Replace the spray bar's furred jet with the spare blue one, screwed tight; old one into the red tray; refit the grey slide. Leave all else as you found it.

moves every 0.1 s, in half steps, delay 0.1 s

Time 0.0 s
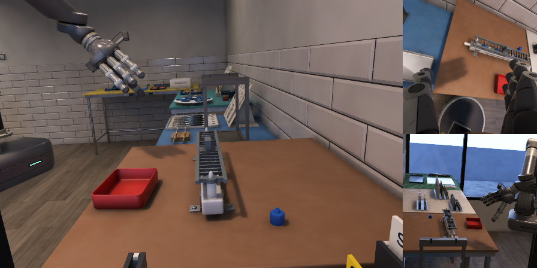C515 R452517475566573483508471405152t500408676i530590678m500590678r470590678e367422408

hold
Ri500503499r500503499
Ri500513494r500513494
Ri500520490r500520490
Ri500528482r500528482
Ri500522485r500522485
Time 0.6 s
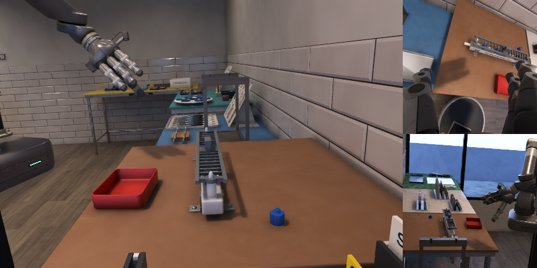C515 R452517475566573483508471405152t500408676i530609669m500590678r470609669e367422408

Ri500515489r500515489
Ri500507494r500507494
hold
Rt500501500m500499500
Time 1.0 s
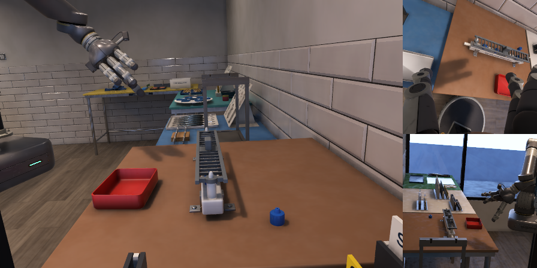C515 R452517475566573483508471405152t500407676i530622660m500590678r470622660e367422408

R511500495498498501500t500509500m500491500
R528502488496494502500t500512500m500488500
R552506478485480506500t500511500m500489500
R573508467470458510500t500509499m500490499
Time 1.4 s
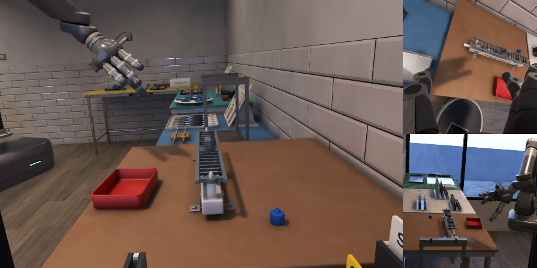C515 R458517473566574484516466407137t500418676i530620661m500578679r470620661e367422408

R580508464460444512500t500508499m500489499
R576508464457440511500t500507500m500489500
R573508467457440511500t500506500m500488500
R571508468459440511500t500507500m500488500
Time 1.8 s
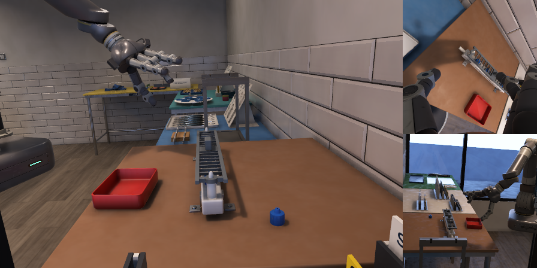C515 R473519466565575488551446433118t500426676i530620661m500567678r470620661e369422408

R569506469461442510500t500508500m500488500
R566506470464444506500t500508500m500488500
R562506472466444506500t500509500m500488500
R559506471466446506500t500509500m500488500
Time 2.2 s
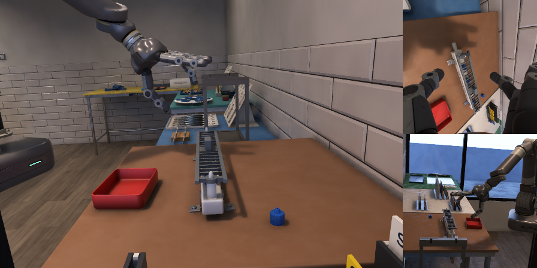C515 R490521459563578495577437486093t500435676i530620661m500551678r470620661e375423411

R552506463465448504500t500509500m500495500
R542506454467450503500t500510500m500495500
R528506447468450502500t500510500m500497500
R508506442470450502500t500510500
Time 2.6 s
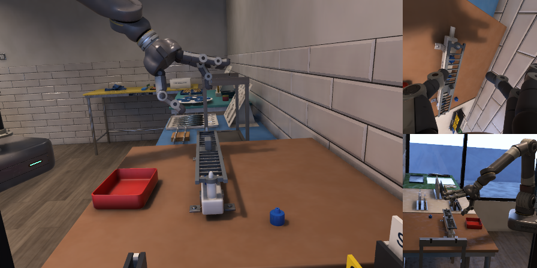C515 R499523450561579499575442532075t500445676i530620661m500544678r470620661e378423411

R494506440470450502500t500511500m500498500
R490506439470452502500t500502499i500504496m500493499r500504496
R490506444472454501500t500512498i500501499m500478495r500501499
R489506448472456501500t500501500i500505496m500499500r500505496
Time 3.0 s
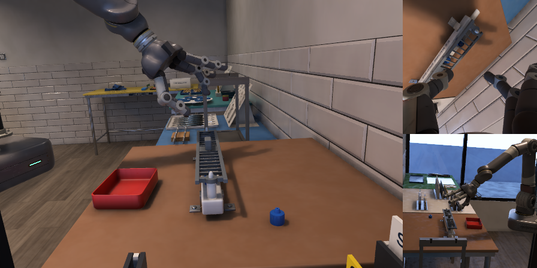C515 R498524437560580504556454569059t500453676i530619662m500535677r470619662e373422406

R487506449472458501500t500503500i500503497m500506501r500503497
R487506449474458500500i500505496r500505496
R487506449476458499500i500505496m500506501r500505496
R489506448475458497500
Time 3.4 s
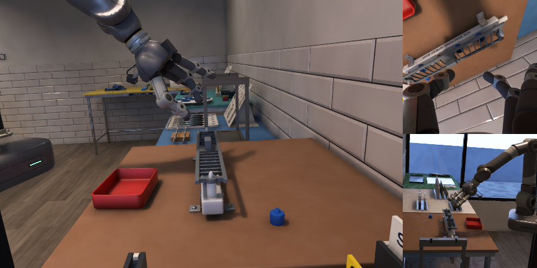C515 R495525426559580507530470591061t500456676i530621660m500540678r470621660e369422402

R493508451475460497500e493500479
R502514452478466498500
R514522460483472501500
R529526477489482500500
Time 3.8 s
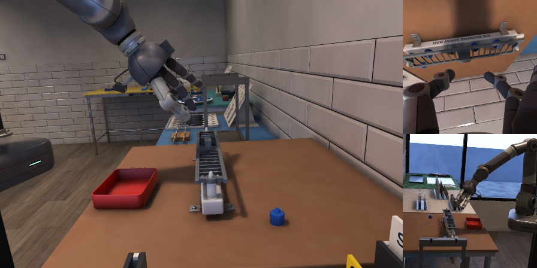C515 R495528416558581510506483598062t500456676i530625657m500541678r470625657e369422400

R536526494
R530520500497498499500
R520512502
R509504501
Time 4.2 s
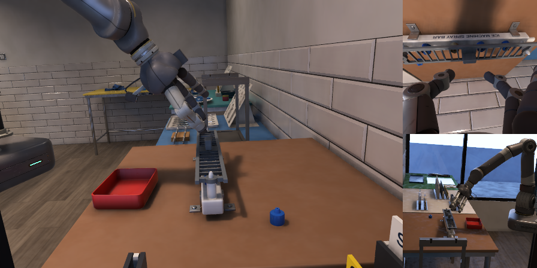C515 R502533415558581510501487599062t500456676i530625657m500541678r470625657e379423407

hold
hold
hold
hold
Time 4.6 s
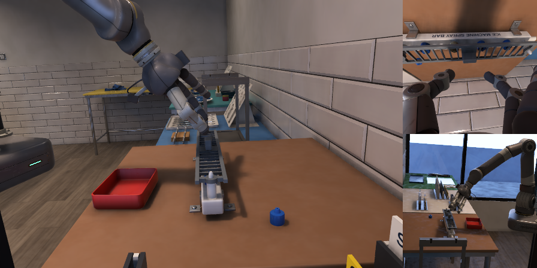C515 R502533415558581510501487599062t500456676i530625657m500541678r470625657e379423408

R503512503t500505500m500495500
R508524503
R510534504t500505500m500495500
R508538503t500505500m500495500
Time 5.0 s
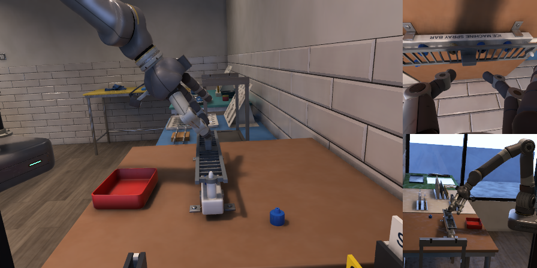C515 R503538416558581510501487599054t500460676i530625657m500537678r470625657e383424410

R503534503t500505500m500495500
R501528502t500505500m500495500
R500520500t500505500m500495500
R500512500t500505500m500495500
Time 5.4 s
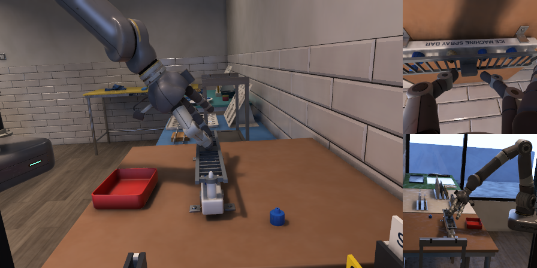C515 R504544416558581510501487599043t500465676i530625657m500531678r470625657e388425412

R500506500t500505500m500495500
Rt500505500m500495500
Rt500505500m500495500
Rt500505500m500499500
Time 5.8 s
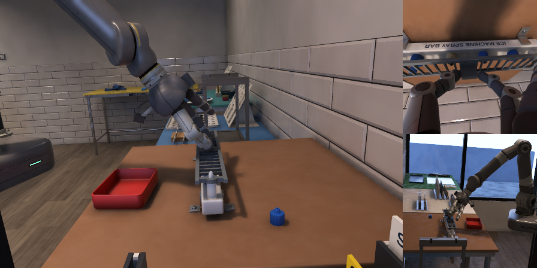C515 R504545416558581510501487599033t500471676i530625657m500527679r470625657e389425412

Rt500504499i500499501m500493498r500499501
Rt500510497i500495504m500482494r500495505
Rt500517494i500493506m500471489r500493506
Rt500518493i500493506m500470487r500492507
R500498500t500520493i500492506m500470488r500490507
R500488500i500492506r500493505
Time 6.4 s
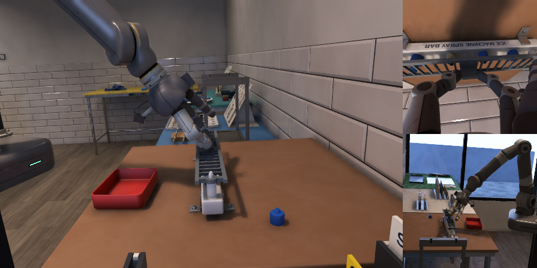C515 R504545416558581510501487599030t500472676i530618662m500525678r470616664e389425412

R500474500i500492506r500494504
R500458500i500492505r500492505
R507450501i500492505
R519460505i500493505r500494504
